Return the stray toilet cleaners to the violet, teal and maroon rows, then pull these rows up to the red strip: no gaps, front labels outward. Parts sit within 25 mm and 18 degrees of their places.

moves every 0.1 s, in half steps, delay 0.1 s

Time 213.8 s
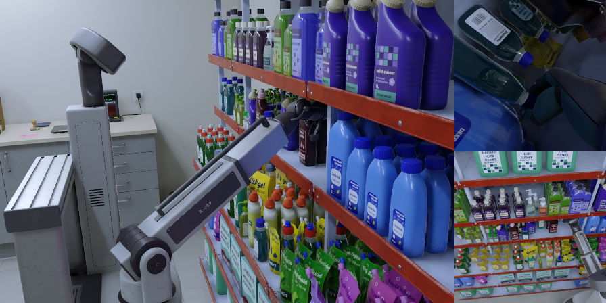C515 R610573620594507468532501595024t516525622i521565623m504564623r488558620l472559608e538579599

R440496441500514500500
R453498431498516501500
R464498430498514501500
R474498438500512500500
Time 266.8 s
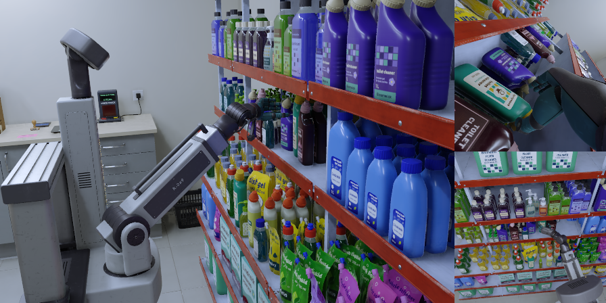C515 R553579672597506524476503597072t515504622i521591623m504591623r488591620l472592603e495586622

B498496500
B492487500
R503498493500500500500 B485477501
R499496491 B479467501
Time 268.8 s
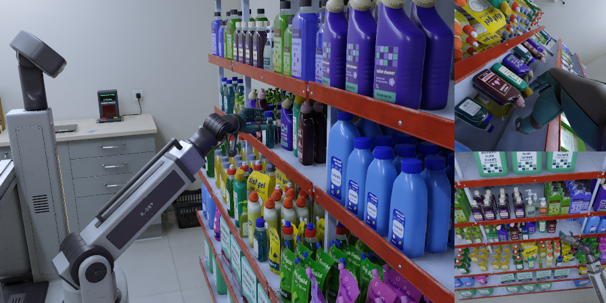C515 R535579626597506525475503597072t515504622i521590623m504591623r488591620l472592603e478586575

R471520550500504507500t500505500i500497500r500497500l500501500
R458526568499504510500t500501500i500499500r500499500l500503499
R453530578498504511500t500503500i500497500m500496500r500497500l500499500
R451532582499506513500t500506500i500494501m500498500r500497500l500496502
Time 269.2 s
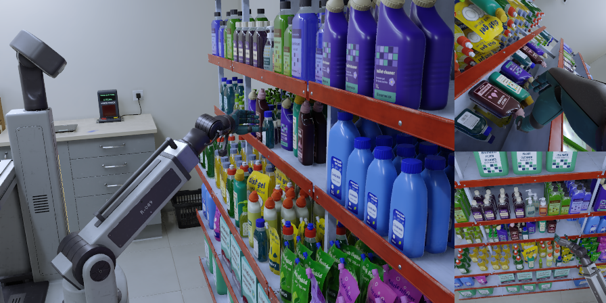C515 R527584640597513522478503597067t515506622i521588623m504590623r488590620l472594602e470588588

R451534582500506512500t499500500i500496501m500499500r500499500l500499500
R450536580500504512500t499501500m500497500r500497500l500498501
R451538579499504513500t500501500m500499500r500496500l500497501
R456542572499504513500t501512499i500494500m500496500l500493502
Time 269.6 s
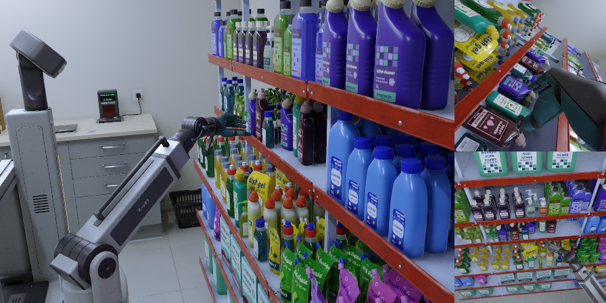C515 R514594660596523516483501599060t515510622i521584623m504587623r488585620l472590604e460591605

R462548563500502512500t500500499i500501500m500498500r500499500l500499500
R473558546499502510500t500501500i500501500m500496500r500498500l500499500
R485568531i500501500m500497500
R493586519499500506500i500500499l500496502
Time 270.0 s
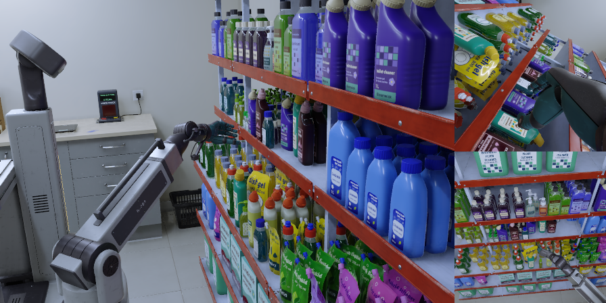C515 R508606669595528515484501599056t515512622i521584623m504583623r488583620l472588604e455599615

R498598511t500501500
R500604507500500504500i500500499
R500606504500500504500t500505499i500499500m500497499r500499500l500499500
R504604502t500511498i500495500m500496499l500499500
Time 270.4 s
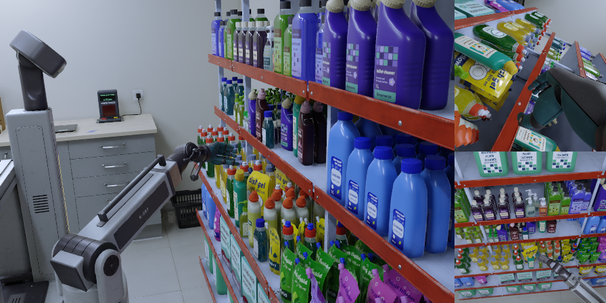C515 R507632672594530514485500599051t515515622i521583623m504581623r488582620l472584606e454617616

R506604501499500503500t500499500i500498500m500499500l500498500
R506604501500500504500t500501500i500496500m500499500
R507602500500500504500t500495501i500501500m500501500
R510598501m500501500
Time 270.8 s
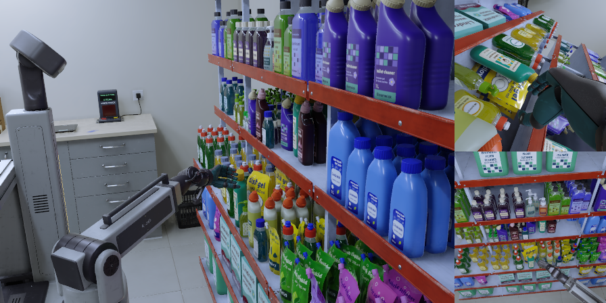C515 R508652672594532514485500599047t515517622i521579623m504580622r488582620l472582606e455636616

R510590501498500504500i500501500m500501500r500499500
R510576501
R510558501499500503500
R506532498
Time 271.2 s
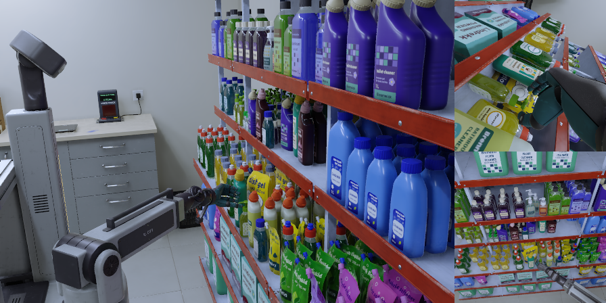C515 R510670673593533514485500599050t515515622i521580623m504581622r488581620l472582606e456649617

R503510498
hold
hold
hold
hold
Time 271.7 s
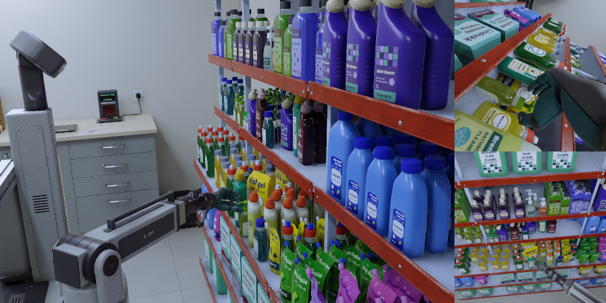C515 R510671673593533514485500599050t515515622i521580623m504581622r488581620l472582606e457650617

hold
R503498501
hold
R502500499
hold
R503502498
R509518499501498502500
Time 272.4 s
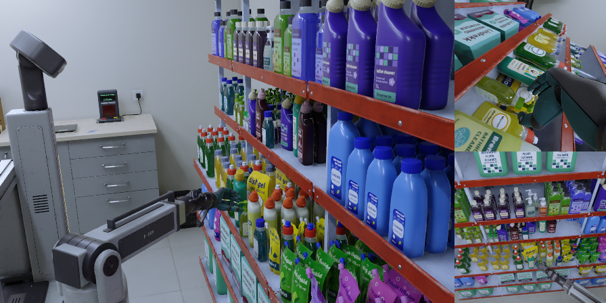C515 R510671673593534514485500599050t515515622i521580623m504581622r488581620l472582606e457650617

R512534500
R514542500501498502500
R516544499501496502500
R516540499
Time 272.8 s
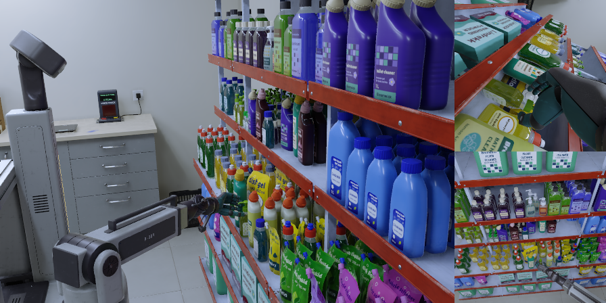C515 R513680673592534517483499598050t515515622i521580623m504581622r488581620l472582606e460657616

R513532499500498500500
R506518498
hold
R502500499
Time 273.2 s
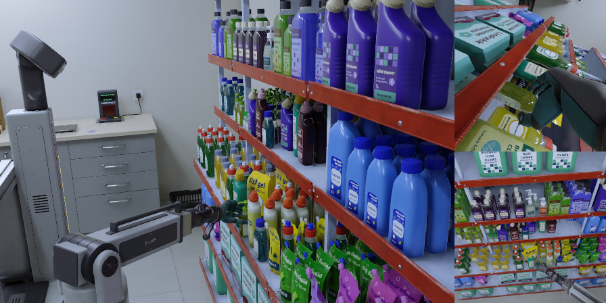C515 R514684673592534517482500598050t515515622i521580623m504581622r488581620l472582606e461661616

Rt500501500i500497500m500499500r500498500l500487502
Rt500505500i500494500m500496500r500495500l500484502
hold
Ri500495500m500496500r500495500l501492500
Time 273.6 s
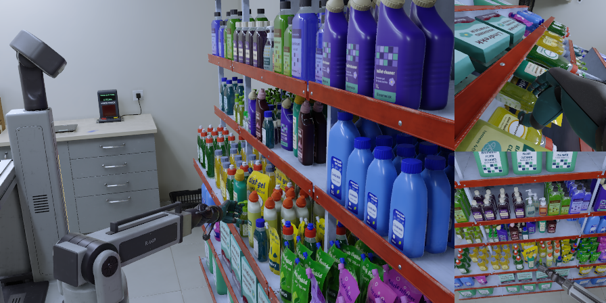C515 R514684673592534517482500598045t515517622i521576623m504578622r488578620l472570608e461661616

Ri500496500m500496500r500495500l501494500
Ri500496500m500496500r500495500
Rt500503500m500496500r500495500l500495500
Rt500505500i500497500m500496500r500494500l500495500
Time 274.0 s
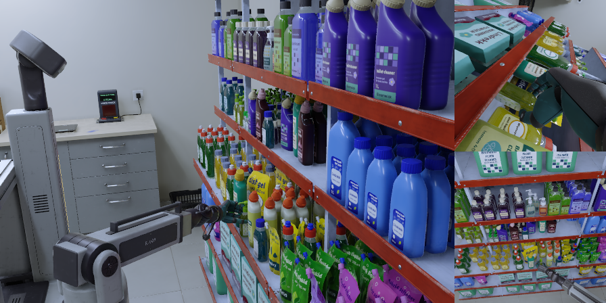C515 R514684673592534517482500598037t515520622i521571623m504573622r488571620l473562608e461661616

Rt500501500i500501500m500496500r500494500
Rm500496500r500494500l500501500
Rm500496500r500494500
Rt500503499m500501500r499500500l500506500
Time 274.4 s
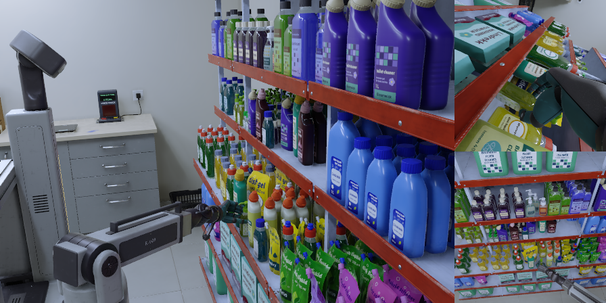C515 R514684673592534517482500598036t515520622i521572623m504569623r488564620l472561608e461661616

Rt500510498i500497500m500499500l500507500
Rt501517496i500493499m500498499r500503500
R502498499t501519495i500490498m500494498
R502492499m500493497
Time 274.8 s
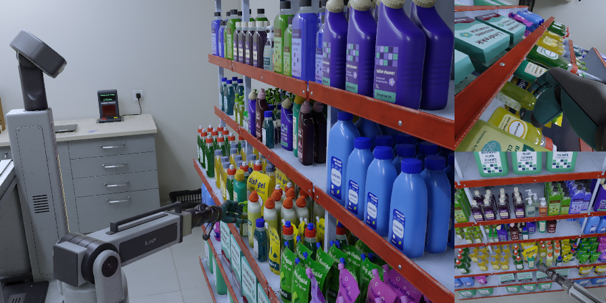C515 R514684673592534517482500598032t515524621i521572623m504571623r487566620l472568608e461660616

R502486499i500489498m500491497r500499500l500503500
hold
hold
R502498499l501502500
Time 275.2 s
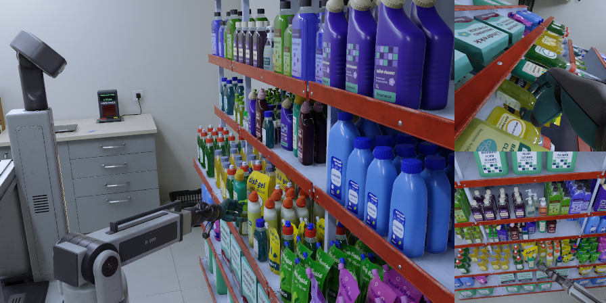C515 R514683674592534517482500598032t516524622i522572623m504570623r488566620l472571608e461659616

hold
R502494499
R506472501l500502500
R508446502
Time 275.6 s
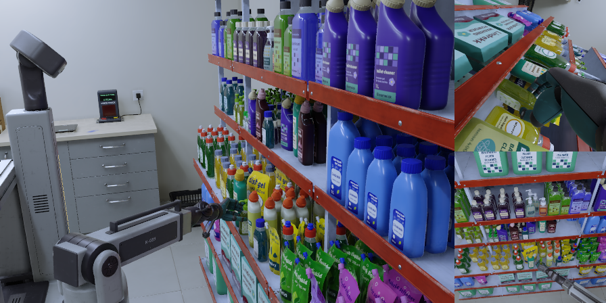C515 R515678674592534517482500598032t516524622i522572623m504570623r488566620l473573608e462657617

R506422501
R504406502
R501396502
R498392501
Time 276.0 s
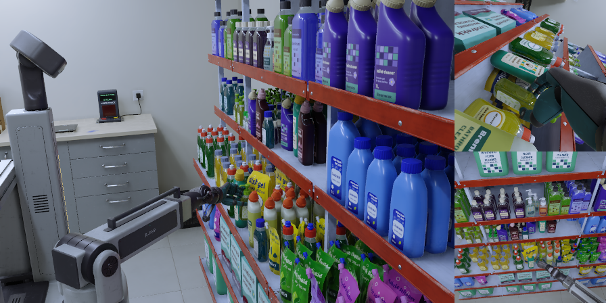C515 R515657674592535517482500598032t516524622i522572623m504570623r488566620l473574608e462641617

R496392500
R498392501499500498500
R502394499
R507394496
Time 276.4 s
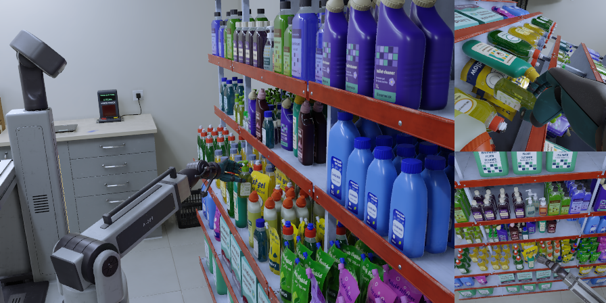C515 R514636675592535517482501598032t516524622i522572623m504570623r488566620l473574608e462621618

R513396491
R521400489
R536406482501498497500
R549412476
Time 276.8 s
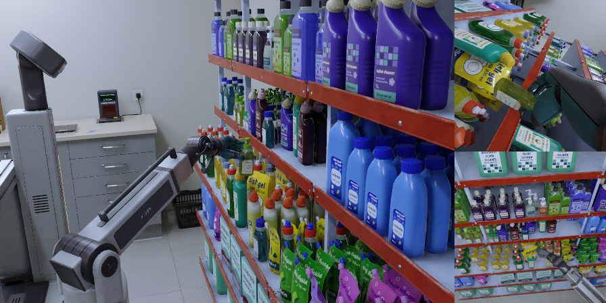C515 R520612671592534518481501598032t516524622i522572623m504570623r488566620l473574608e466603617

R556416473499500498500
R559420474499500498500t499517496m501492498
R560434478
R560452482
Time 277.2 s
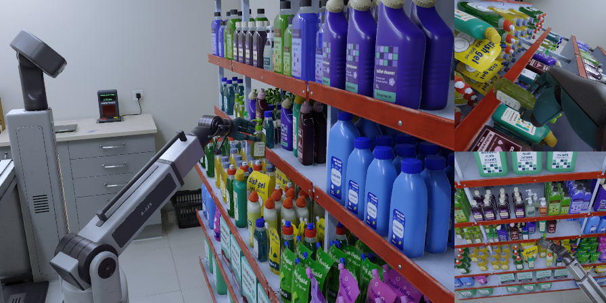C515 R531597667592534518481502598032t516524622i522572623m504570623r488566620l473574608e477588614

R564474485499502498500
R570490486
R568498487499504498500
R564500489
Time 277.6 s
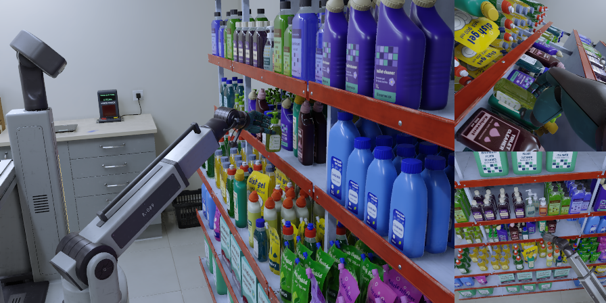C515 R545594664593533516482503598032t516524622i522571623m504570623r488566620l473574608e490584613

R553500490500504500500
R538498492502504499500
R520498494
R505498497500502500500
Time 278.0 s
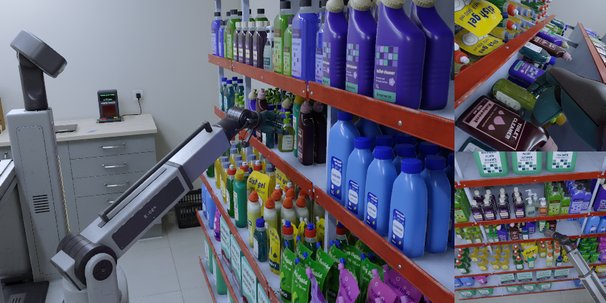C515 R554594663593533514485503599032t516524622i522571623m504570623r488566620l473574608e497584613

R501498497
hold
R502500496
R512504492497502499500
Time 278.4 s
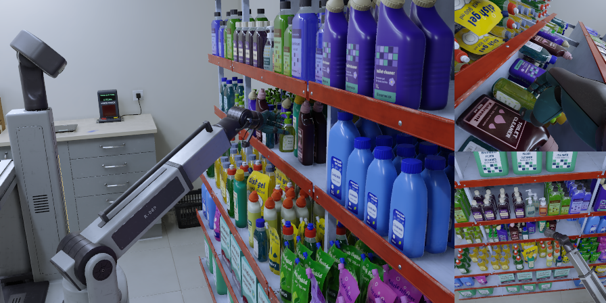C515 R554594663593533513485503599032t516524622i522571623m504570623r488566620l473574608e497584613

R520510490
R515522493496502500500
R505534497
R502538499497500499500
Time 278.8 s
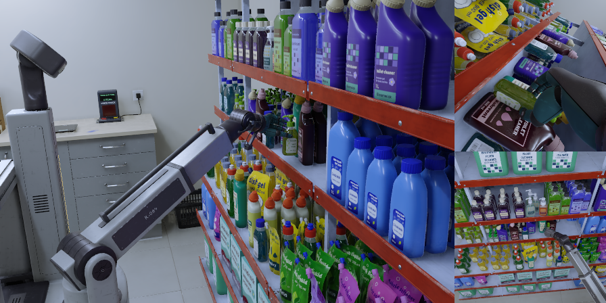C515 R557599662594533511487506599032t516524622i522572623m504570623r488566620l473574608e498588613

R501532497497500499500
R501516497
R502506499t500513497i499492499m500493498
Rt501504499i500497500m500498499
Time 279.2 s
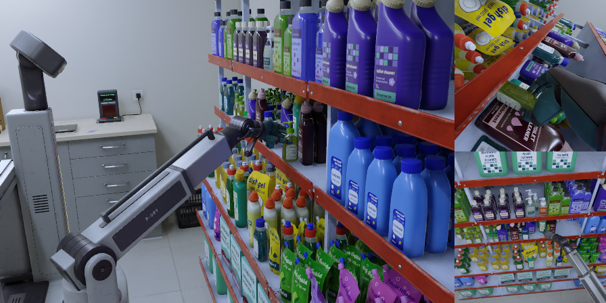C515 R556603662594533510487507599033t515523622i521571623m504570623r487566620l473574608e498591613

Rt501500500i500501500m500501500
Rt501500500r500501500l500501500
Rt501500500i500501500m500501500r500502500l500502500
R503500498t501500500i500501500m500502500
Rt500498500i501503500m500503500r500504500l500504499
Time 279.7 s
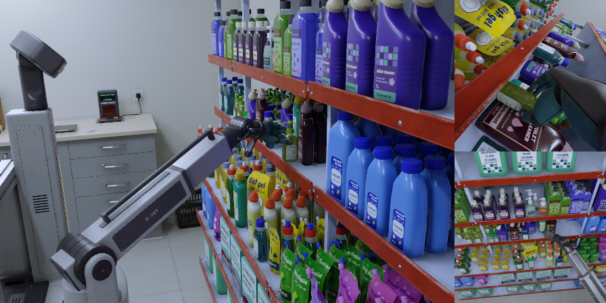C515 R556603662594533510487507599036t516521622i521573623m504572623r487567620l472575608e498592614

Rt500493499i500507500m500508500r500508500l500507499
Rt500491499i500508500r500510500
Rt500494499r500510500
Rt499499500i499502500m500502500l500501500
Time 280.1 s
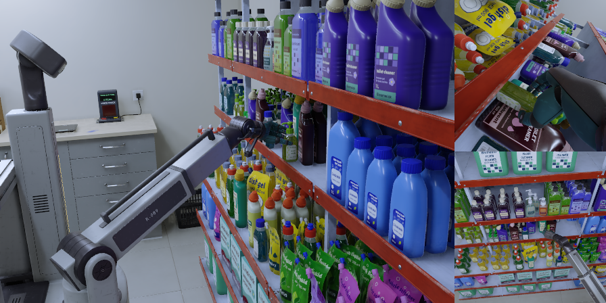C515 R556603662594533510487507599050t516514622i522580623m504579623r487576620l472582606e498591613

Ri499499500
hold
Ri500499500
hold
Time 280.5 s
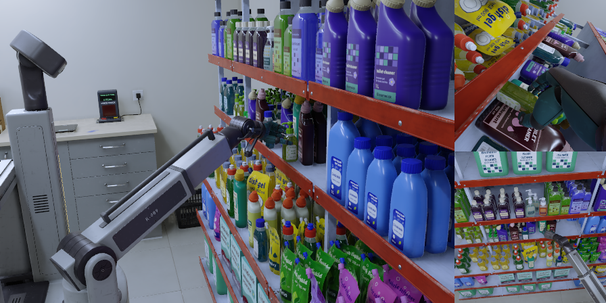C515 R556603662594533510487507599050t515515622i521580623m504580623r487580620l472582606e498591613

R499496498
R483482499
R466464503500502500500
R460450512
R459446522
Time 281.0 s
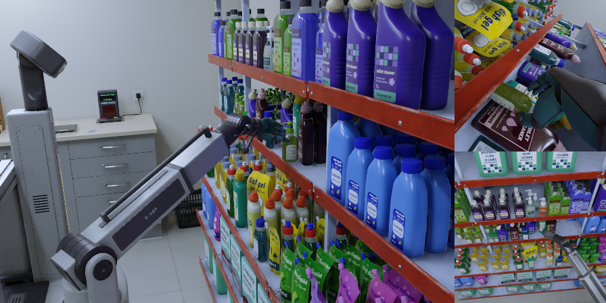C515 R550596663594533510487507599050t515515622i521580623m504580623r487580620l472582606e492586615

R463456538
R467466552
R468478568502498499500
R466486579502498496500t500501500i500499500m500499500r500499500l500499500
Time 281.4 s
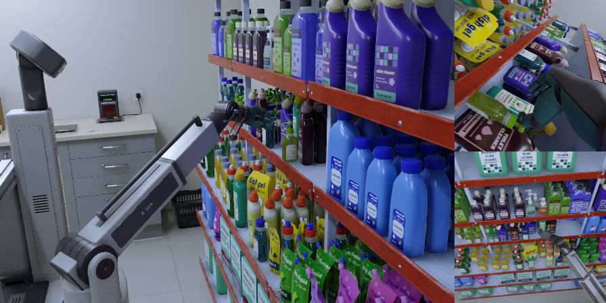C515 R542589672594533510487507599050t515515622i521580623m504580623r487580620l472582606e486579625

R467492586505496492500
R473494587508496490500i500498500l500499500
R481498581508494490500t500503500i500498500m500499500
R490500576507492488500t501507499i500495500m500498499r500499500l500499500
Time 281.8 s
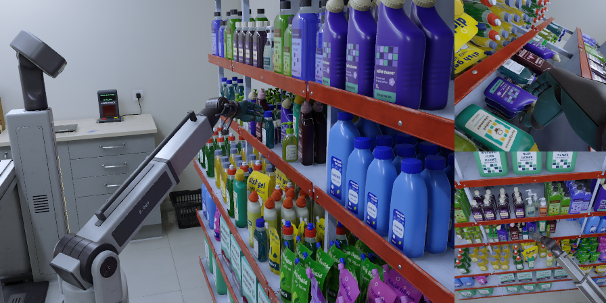C515 R535587694596526514485504599047t515516622i521578623m504579623r487580620l472581606e480580641

R500500562506494491500t500499500i500499500m500499500
R504500550506494494500t500504500i500497500m500498500
R503500527t500498500i500502500m500500501l501498501
R503500505t500499500
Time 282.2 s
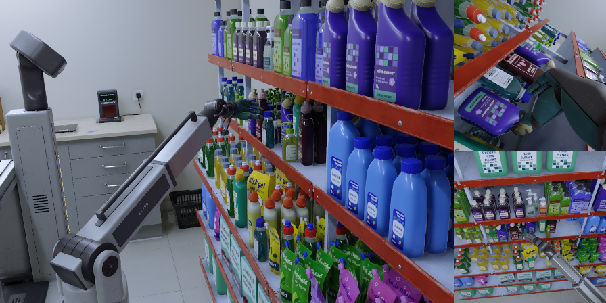C515 R534586706596521518481501598042t515519622i521576623m504577623r487579620l472580606e481583650

R503500498m500501500
Rl499501500
R503500501l499502500
R509500513501498497500
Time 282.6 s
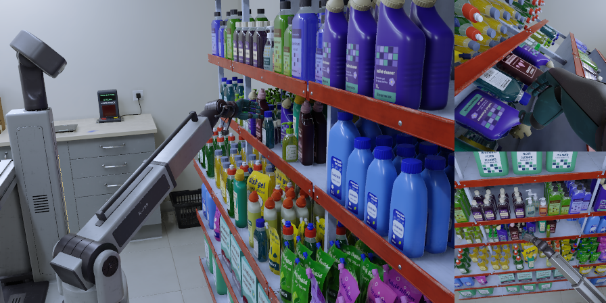C515 R534587706596521518481501598045t515518622i521578623m504578623r487579620l473579607e481583650

R517500527501496494500
R526500529502496496500
R532500524501496497500
R533500517
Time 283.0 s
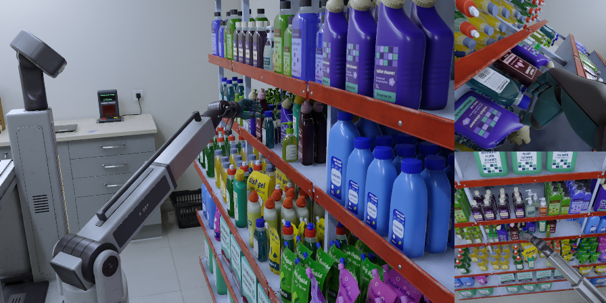C515 R539587712596518521478501598045t515518622i521578623m504578623r487579620l472580607e486584655

R529500508502498499500
R516500502
R506500498
hold
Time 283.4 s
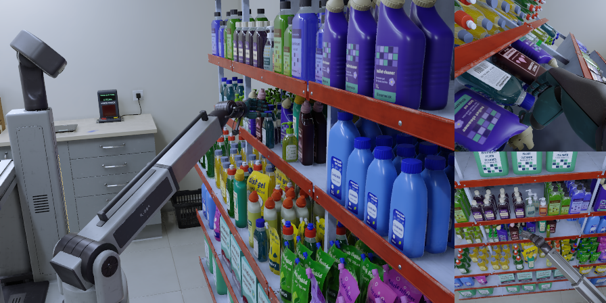C515 R543587714596517522477500597045t515518622i521578623m504578623r487579620l472580607e489584656

Rt500501500i500498500m500498500r500498499l500498500
Rt500504500i500495500m500495500r500494499l500495501
Rm500495500l500496501
Rt500504500i500496500m500495500r500495500l500497501
Rt500503500i500496500m500495500r500496500l500495500
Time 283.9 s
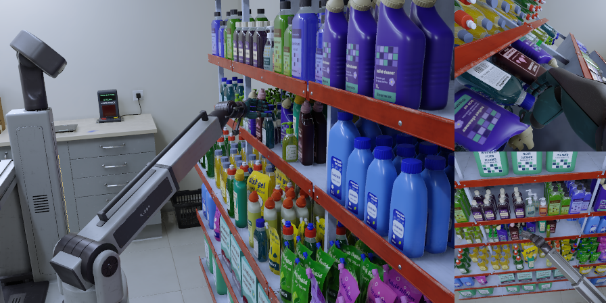C515 R543587714596517522477500597037t515521622i521573623m504573623r487574619l472576608e490584656

Rt500503500i500496500m500495500r500496500l500495500
Rt500503500i500496500m500495500r500496500l500495500
Rt500504500i500496500m500495500r500496500l500494500
Rt500499500m500500499r500496500l501494500
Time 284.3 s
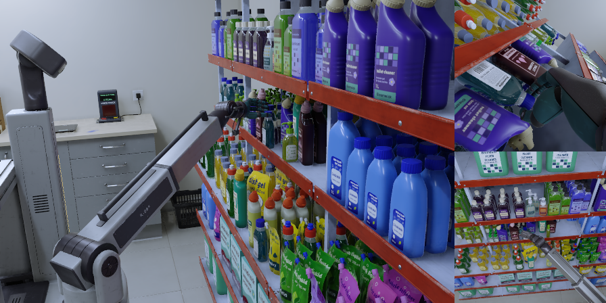C515 R543587714596517522477500597031t515523622i521569623m504569623r488569619l472570608e489584656

Rt501507498m500498499r500496500l501496500
Rt501516495i500493498m500496498
Rt502522493i500490497m500493498
R502498499t502519494
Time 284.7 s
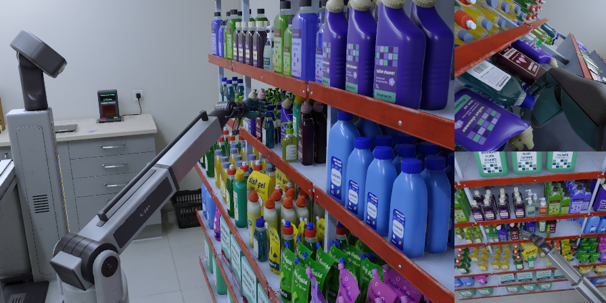C515 R543587714596517522477500597028t515526621i521569623m504569623r488564619l473565608e490584656

R502492499i499488498m500492498r500499500
R502486499
Rt501518495
hold
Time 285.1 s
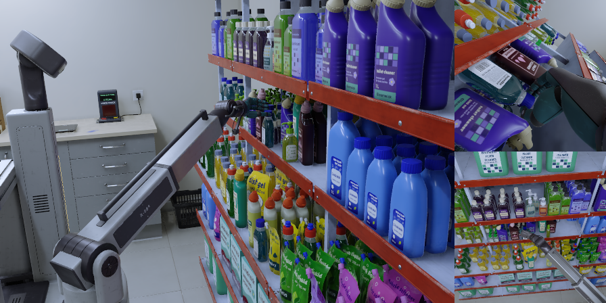C515 R543585714596517522477501597027t516526621i521569623m504568623r488563619l473565608e490583656

R502496496
hold
hold
R502498499t499518494
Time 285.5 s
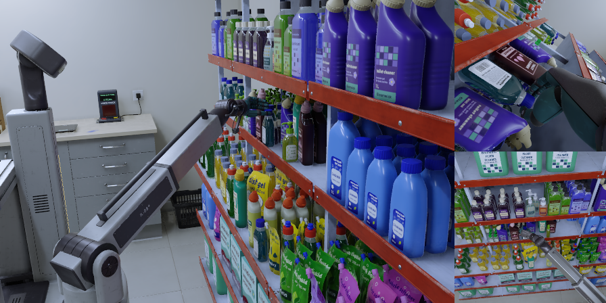C515 R543585714596517522477501597027t516526621i520569623m504568623r488563619l473565608e490583656

hold
hold
hold
hold
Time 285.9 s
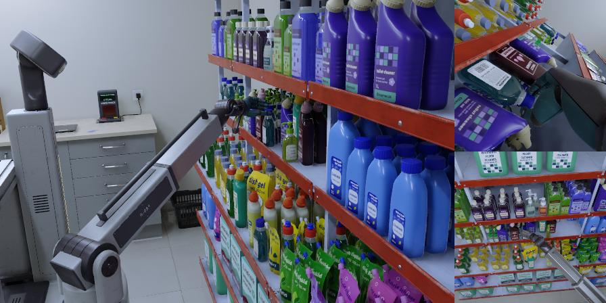C515 R543585714596517522477500597027t515526621i520569623m504568623r488563619l473565608e490583656

hold
hold
hold
R501480497
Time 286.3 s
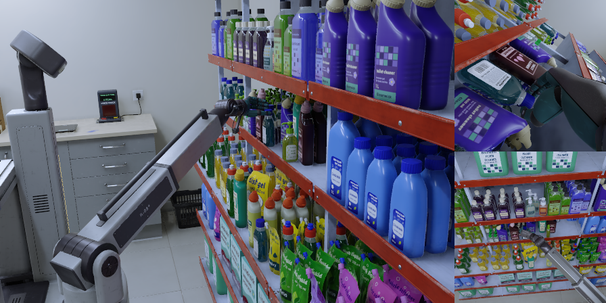C515 R543585714596517522477500597027t515526621i520569623m504568623r488563619l473565608e490583656

R502464496
R505464490500498500500
R507474478500494500500
R513484451500488500500
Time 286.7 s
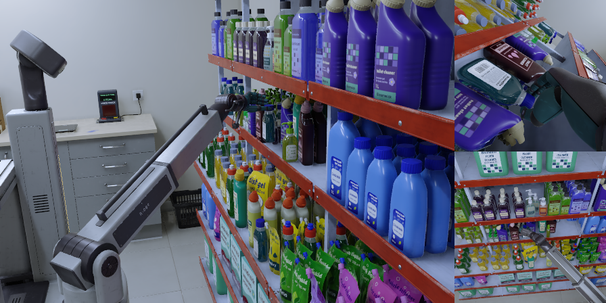C515 R543578712596517524475501597027t515526621i520569623m504568623r488563619l473565608e491577654

R517494423502484499500
R512498404502484499500
R506500399500486500500
R497498397500490500500
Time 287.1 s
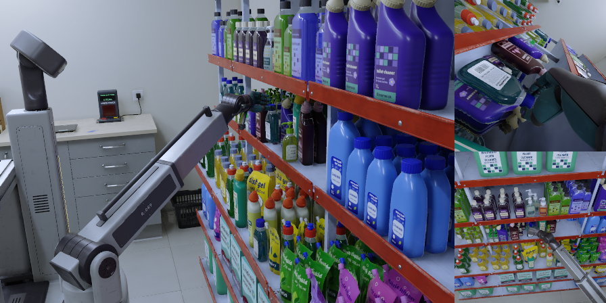C515 R545578696593516534465500594027t515526621i520569623m504568623r488563619l473565608e496578632

R491498394501492502500
R485498396501492502500
R483498397498494501500
R489500402498494501500
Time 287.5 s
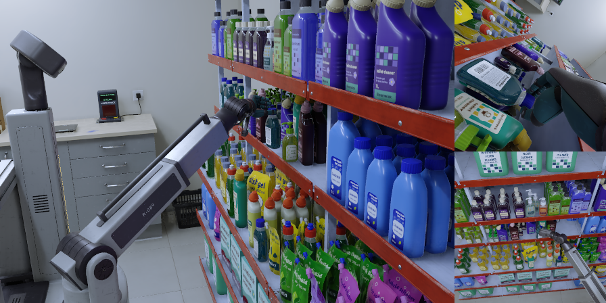C515 R542578673590516541459500591027t515526621i520569623m504568623r488563619l473565608e493578610

R502500408500494500500t499518494i500488497m501491497
R523498411500494500500
R542500413500492500500
R557500418500488500500
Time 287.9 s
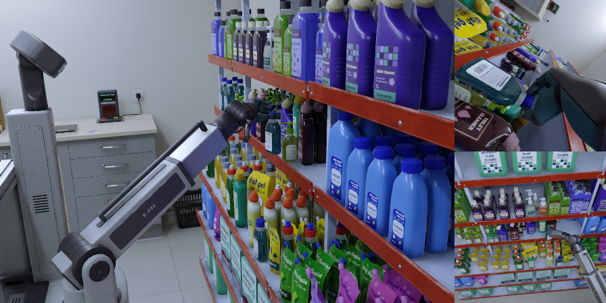C515 R545578651587516546453500588027t514526621i521568623m504569623r488563619l473565608e498579591

R566500426499486503500
R567500438499486503500
R560500449500486500500
R550504463500488500500
